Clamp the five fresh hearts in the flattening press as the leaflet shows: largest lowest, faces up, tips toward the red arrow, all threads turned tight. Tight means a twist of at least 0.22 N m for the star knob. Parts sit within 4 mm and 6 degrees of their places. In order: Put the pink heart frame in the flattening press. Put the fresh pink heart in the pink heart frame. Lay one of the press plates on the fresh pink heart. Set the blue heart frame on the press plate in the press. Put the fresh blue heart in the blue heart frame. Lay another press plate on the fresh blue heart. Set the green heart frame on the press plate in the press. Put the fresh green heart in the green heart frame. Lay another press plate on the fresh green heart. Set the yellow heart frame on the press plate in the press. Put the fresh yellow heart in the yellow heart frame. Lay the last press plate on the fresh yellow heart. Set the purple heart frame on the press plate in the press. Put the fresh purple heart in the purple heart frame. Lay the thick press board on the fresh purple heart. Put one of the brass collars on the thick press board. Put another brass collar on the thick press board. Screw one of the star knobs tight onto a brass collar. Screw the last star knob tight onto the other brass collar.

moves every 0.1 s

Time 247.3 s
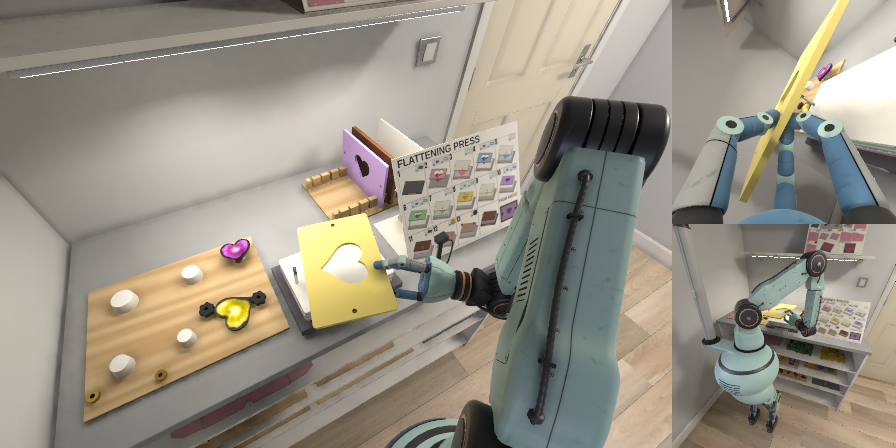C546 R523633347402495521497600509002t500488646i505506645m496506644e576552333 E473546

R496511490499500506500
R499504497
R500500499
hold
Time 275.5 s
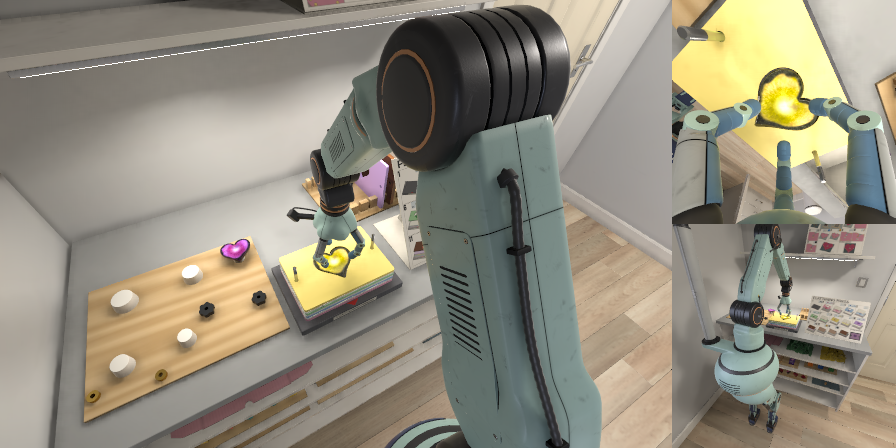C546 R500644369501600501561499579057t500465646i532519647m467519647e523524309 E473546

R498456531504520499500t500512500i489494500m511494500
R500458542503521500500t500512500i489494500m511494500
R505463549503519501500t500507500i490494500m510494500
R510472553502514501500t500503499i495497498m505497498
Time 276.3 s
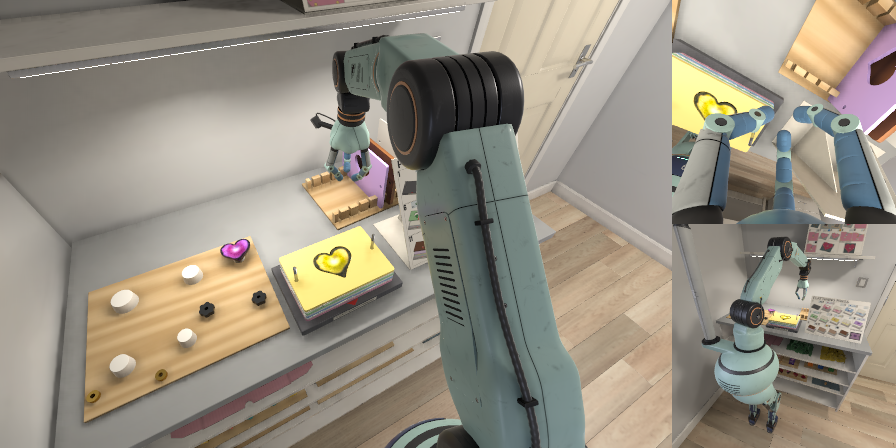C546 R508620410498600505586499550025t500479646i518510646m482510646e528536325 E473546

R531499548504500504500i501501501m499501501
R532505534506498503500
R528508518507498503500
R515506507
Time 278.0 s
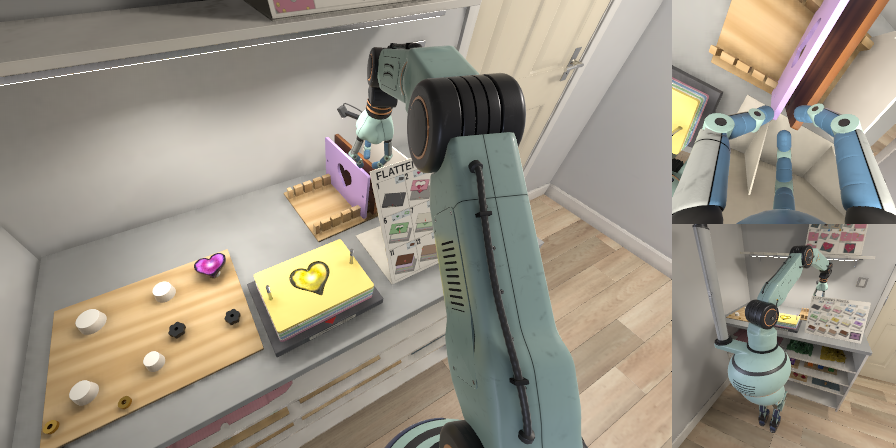C546 R522621426492599513585500552027t500479646i519511647m481511647e535544333 E473546

B510465497
B510464497
B509465497
B509467498
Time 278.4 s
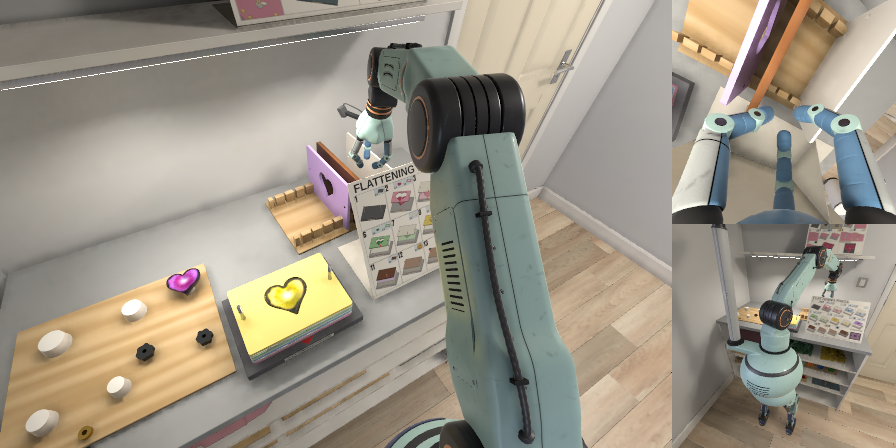C546 R522621426492599513585500552027t500479646i519511647m481511647e535544332 E473546

B509469498
B508472498
B506476498
B505481498
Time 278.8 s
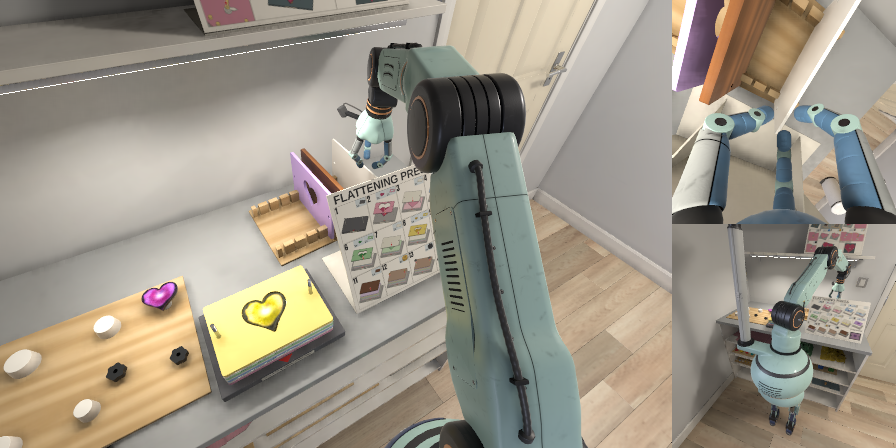C546 R522622426492599513585500552027t500479646i519511647m481511647e535544332 E473546

B504486499
B503491499
hold
hold
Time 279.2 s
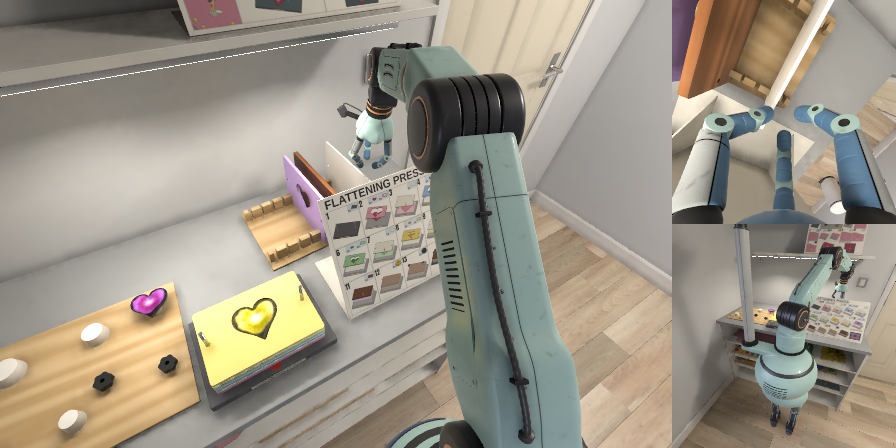C546 R522621426492599513585500552027t500479646i519511647m481511647e535544332 E473546

hold
R492504506
R485509513500499500500
R483513516
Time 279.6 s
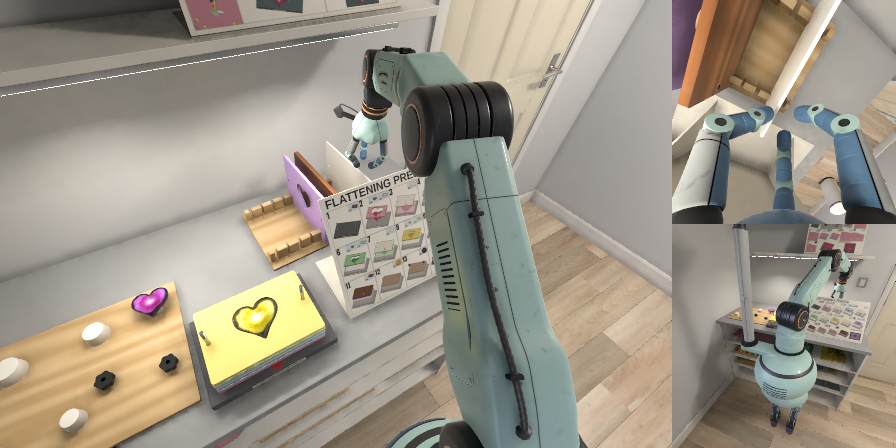C546 R518623429492599513585500553027t500479646i519511647m481511647e533548335 E473546

R485514516500499501500
R487515517
R489515517500500500500
R490515516
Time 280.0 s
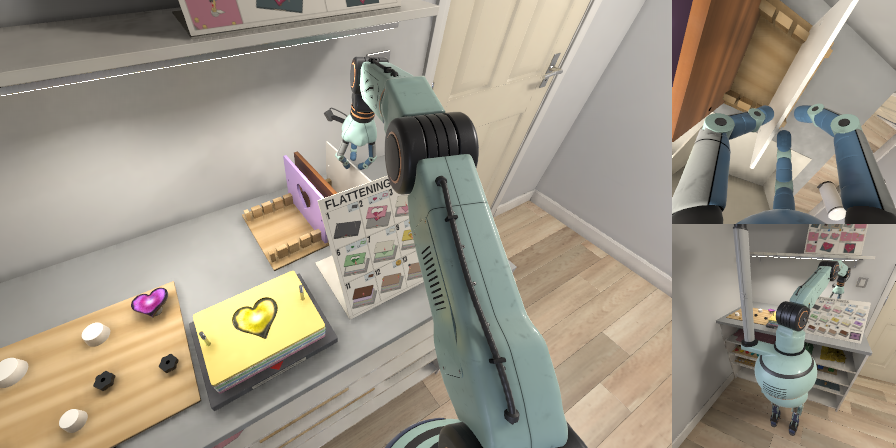C546 R513629436492599513585500553027t500479646i519511647m481511647e531561343 E473546

R491513513
R495508508
hold
hold
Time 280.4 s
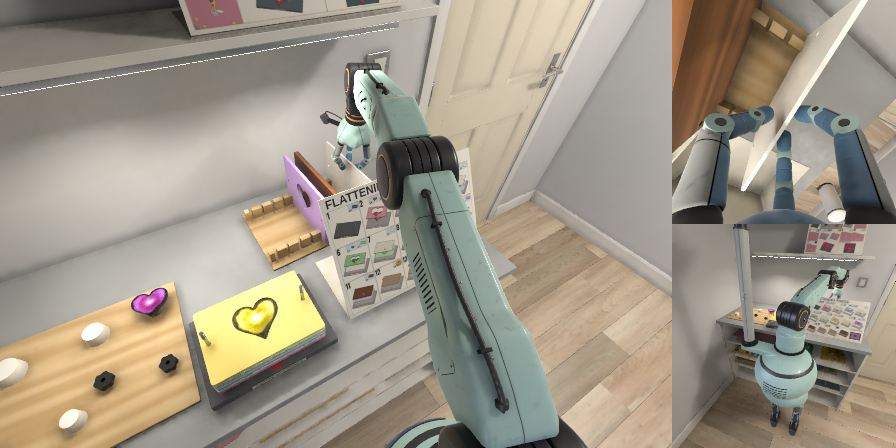C546 R510633440492599513585500553027t500479646i519511647m481511647e529571346 E473546

hold
hold
hold
hold
R500500501
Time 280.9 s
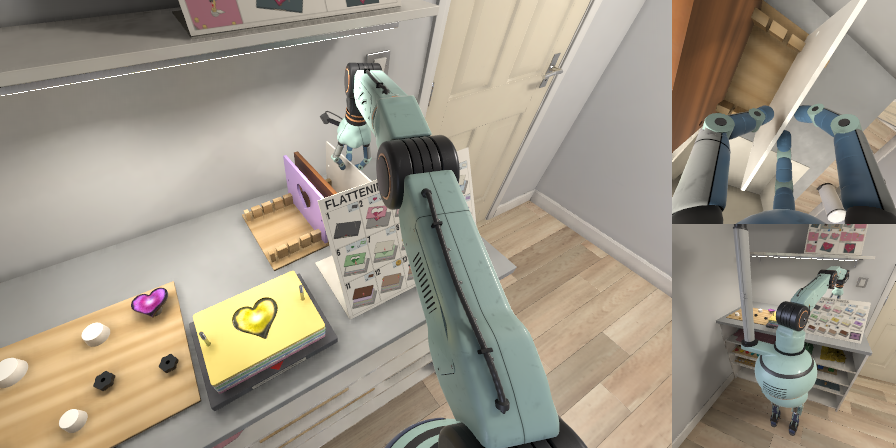C546 R510633440492599513585500553027t500479646i519511647m481511647e529570346 E473546

hold
hold
hold
Rt500504500i496497500m504497500
hold
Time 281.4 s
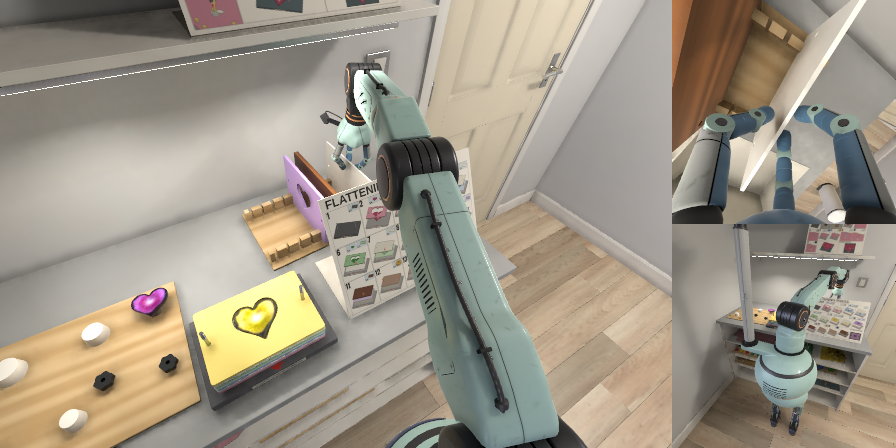C546 R510633440492599513585500553026t500479646i518511647m482511647e529571346 E473546

Rt500504500i496497500m504497500
Rt500504500i495497500m505497500
Rt500504500i495498500m505498500
Rt500504500i495497500m505498500
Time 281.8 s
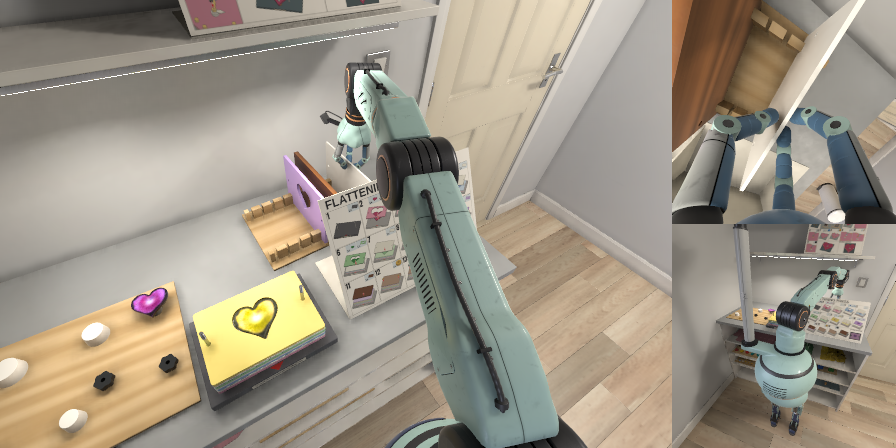C546 R510633440492599513585500553012t500485646i512507647m488507647e529571346 E473546

Rt500504501i495497500m505497500
Rt500504501i495497500m505497500
Rt500499500i495497500m505497500
Rt500499499i494496499m501499499
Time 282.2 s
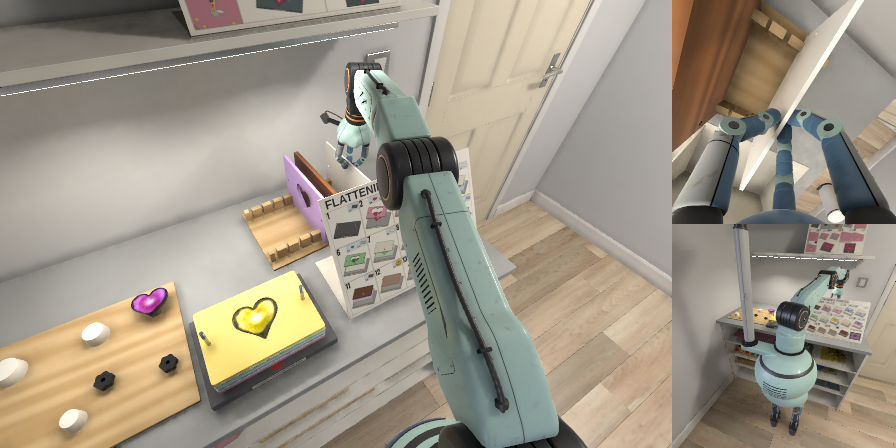C546 R510633440492599513585500553006t500486648i508505648m492505648e529571346 E473546

Rt500512494i487492492m513492492
Rt500523488i477486481m524486481
Rt500530482i470482470m532482471
hold
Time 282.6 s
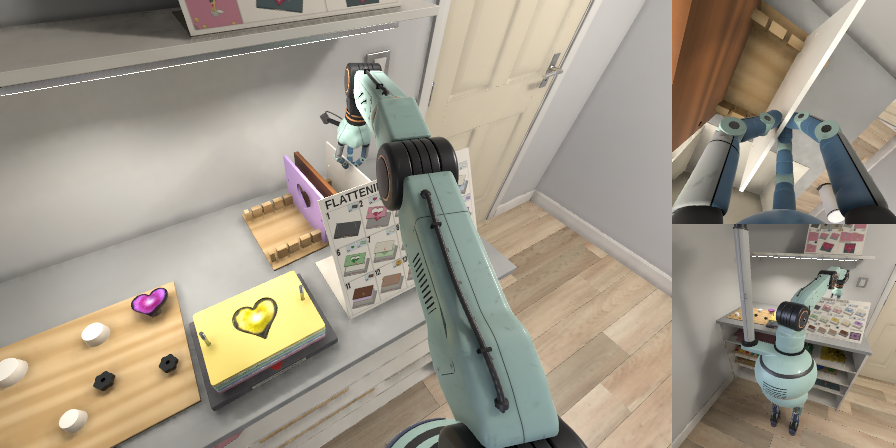C546 R510633440492599513585500553000t500490646i504504646m494504646e529571346 E473546

R501499499
R502496497501500501500
R504491494502500501500
R508484488503500501500
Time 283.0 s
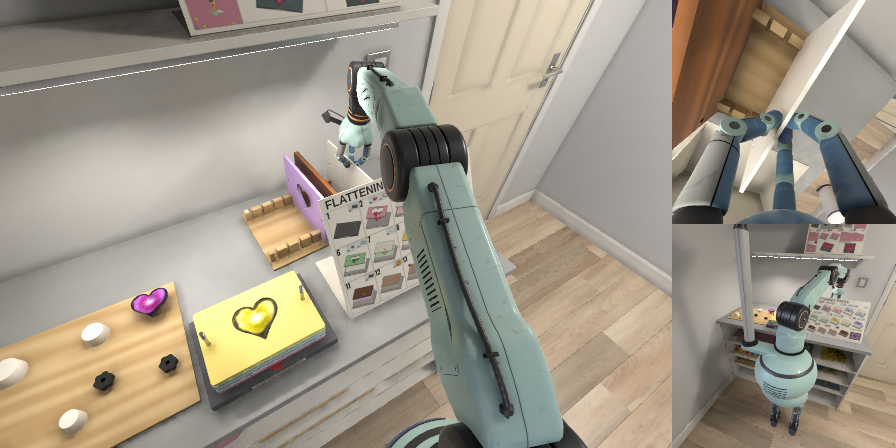C546 R512631438491598515585500553000t500490646i504504646m494505646e530565344 E473546

R511479483504500502500
R512476481504500503500
R512474482504500503500
R511469484506500504500
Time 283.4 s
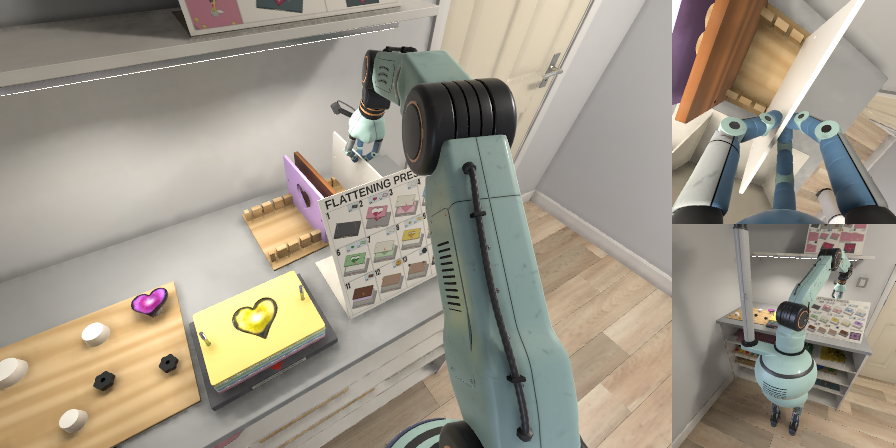C546 R517620431486597522585500553000t500490646i504505646m494505646e534545334 E473546

R509464484507500504500
R509460485507500504500
R508458487506500504500
R508459488505500504500
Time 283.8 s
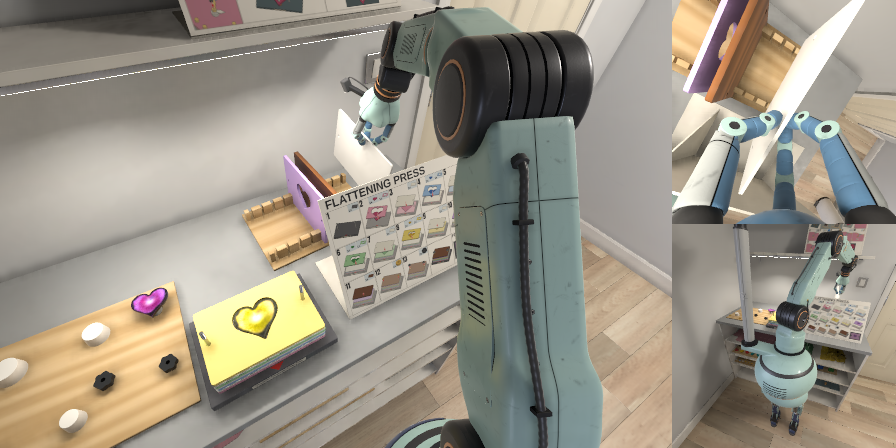C546 R520605426481593531585500553000t500490646i504505646m494505646e538530321 E473546

R509461487506500504500
R510461485505501505500
R510459485503502506500
R508455489499506510500
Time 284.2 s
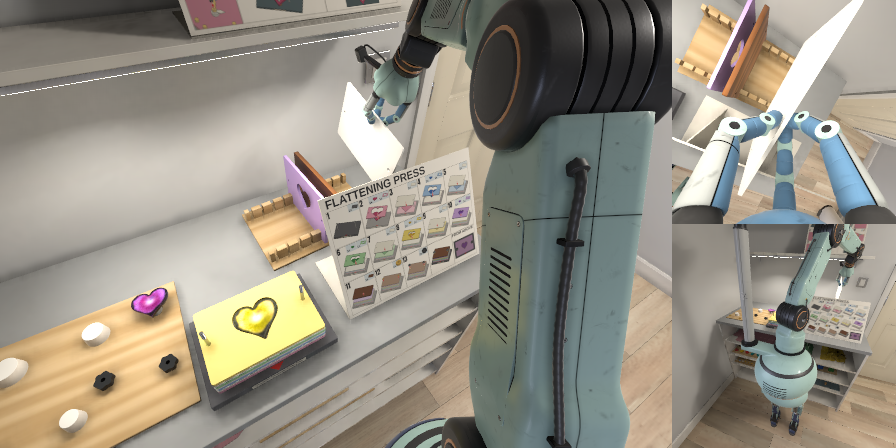C546 R524585419473588538586504551000t500490646i504505646m494505646e541521310 E473546

R505453493495509514500
R505461495493511516500
R505472495492512517500
R504484494493513519500
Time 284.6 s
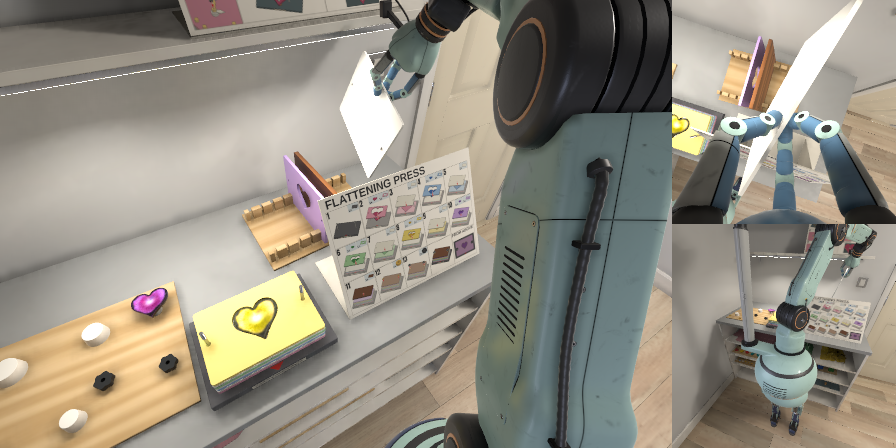C546 R525570417461585535590526536000t500490646i504505646m494505646e544520308 E473546

R505492493494513520500
R506498492495513519500
R506502492496513519500
R506508491497514519500
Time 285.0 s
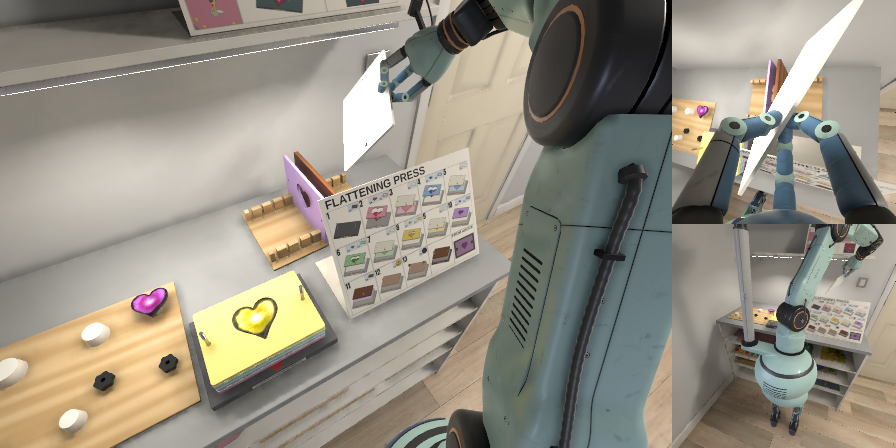C546 R527569413443572540581557512000t500490646i504505646m494505646e548518303 E473546

R506516491497514519500
R505526491499513519500
R505534492500513519500
R505532493501511515500
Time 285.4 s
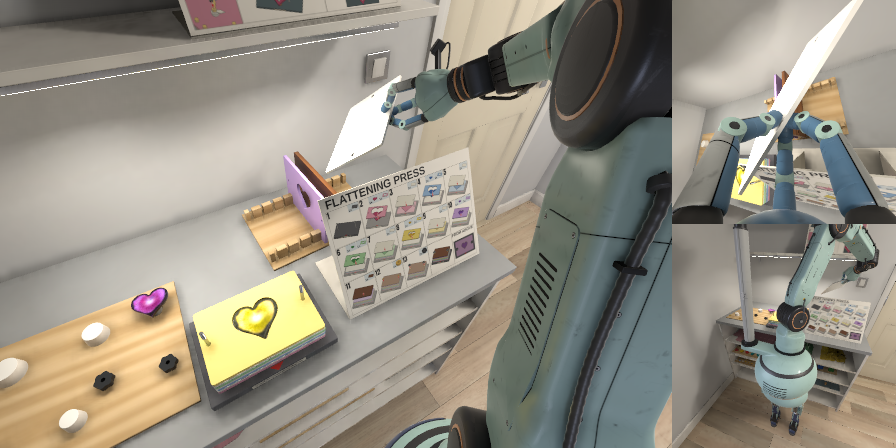C546 R529581410434555552563578496000t500490646i504505646m495505646e549515299 E473546

R503525495501507510500
R501513497500504505500
hold
R500499500
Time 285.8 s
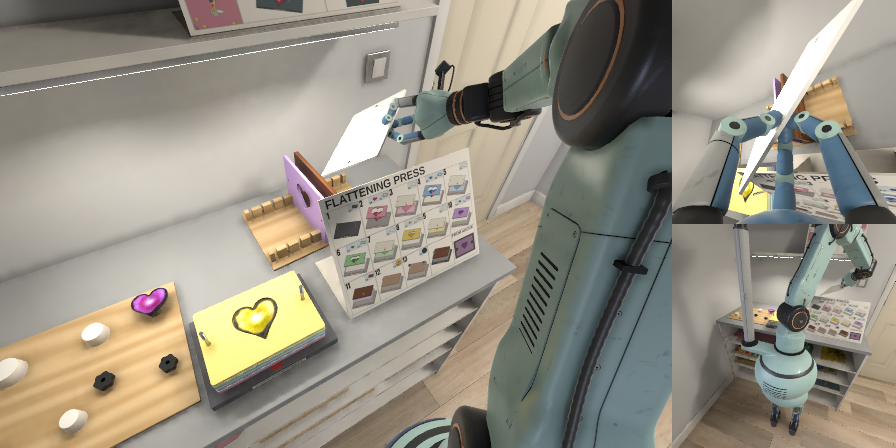C546 R530586409434551555557582493000t500490646i504505646m495505646e550515299 E473546

hold
hold
B499501500
B498504500
B497508500
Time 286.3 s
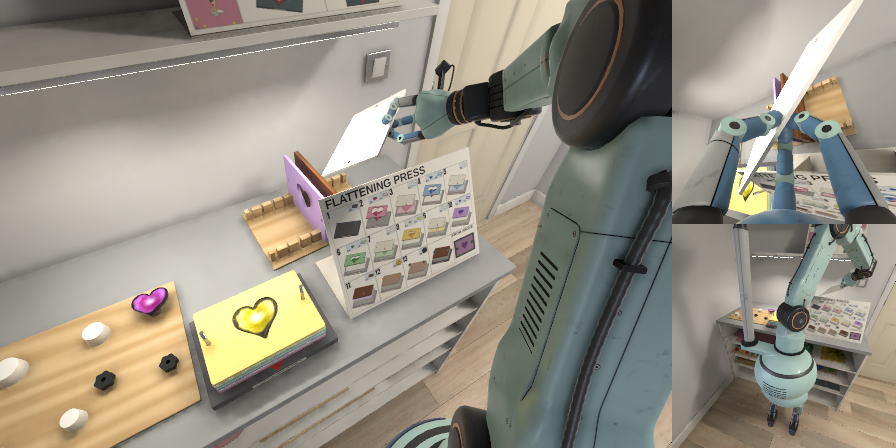C546 R530586409434551555557582493000t500490646i505505646m495505646e550516299 E473546

R499499499501500501500 B495511500
B493514500
B492517500
B491520500
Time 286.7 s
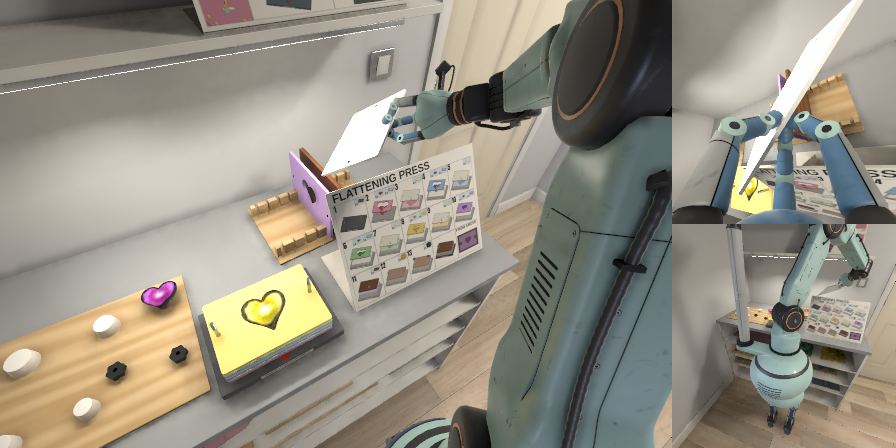C546 R530586409433550555557582494000t500490646i505505646m495505646e550516299 E473546

B489522500
B488525500
B487527500
B486529500
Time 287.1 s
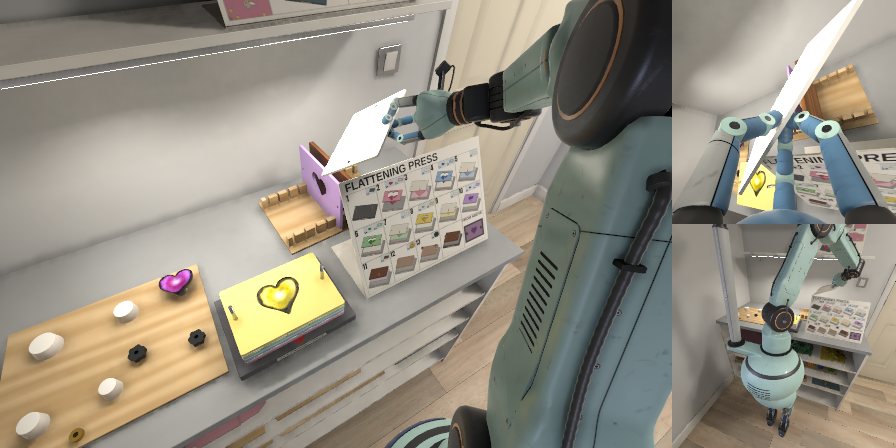C546 R530586409433550555557582494000t500490646i505505646m495505646e549516298 E473546

B485531500
B484533500
B483535500
B483536500
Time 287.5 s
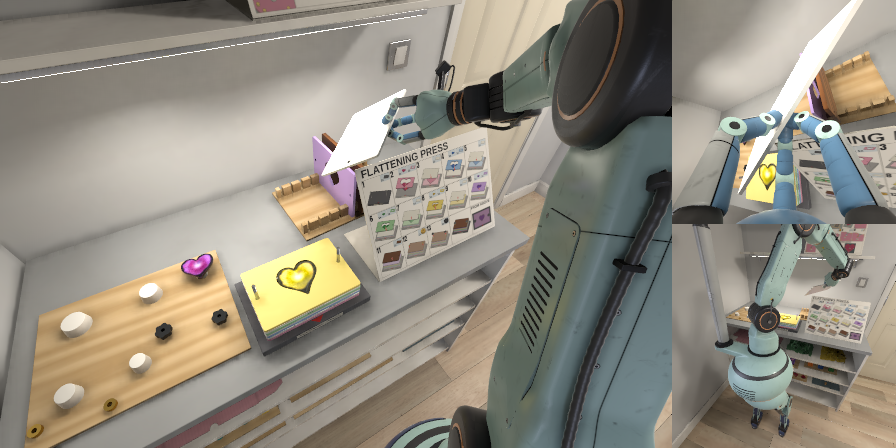C546 R530586409434550555557582494000t500490646i505505646m495505646e550516299 E473546

B483537500
B482538501
B482538501
B481539500
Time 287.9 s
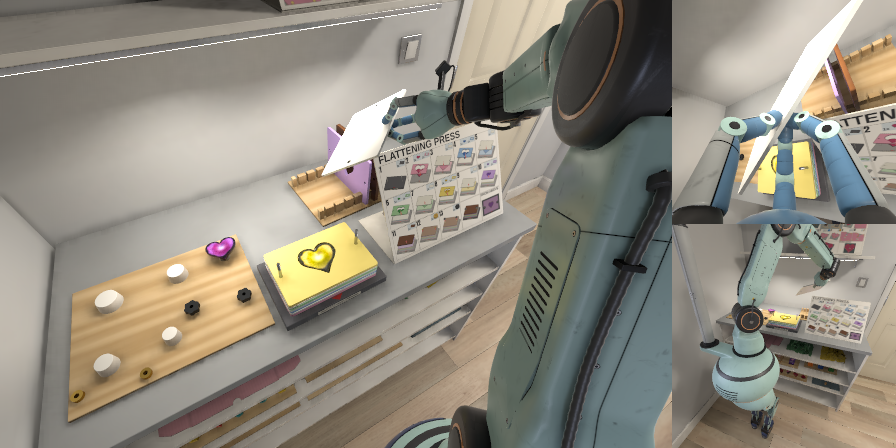C546 R530586409434550555557582494000t500490646i504505646m495505646e550516299 E473546

B481539500
B481539500
B482538500
B483537500
